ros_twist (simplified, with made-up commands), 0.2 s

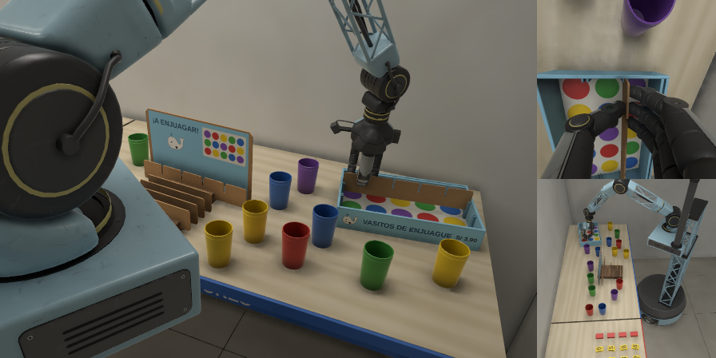R 815 223 82, 11 13 -99, 74 65 17, 0, tips 0 -12 175, 30 9 178, 0 10 178, -30 10 178. Base. Camera 47 -386 584, 53 70 -49, 82 -58 5

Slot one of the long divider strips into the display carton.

twist: {linear: {x: 0.001, y: -0.001, z: -0.061}, angular: {x: 0.00, y: 0.00, z: 0.00}}
gripper: {position: 0.000}
thumb: {thumb_x: 0.000, thumb_y: 0.000, thumb_z: 0.000}
index: {index_x: 0.000, index_y: 0.000, index_z: 0.000}
middle: {middle_x: 0.000, middle_y: 0.000, middle_z: 0.000}
ring: {ring_x: 0.000, ring_y: 0.000, ring_z: 0.000}
cmd_vel: {linear: {x: 0.000, y: 0.000}, angular: {z: 0.00}}
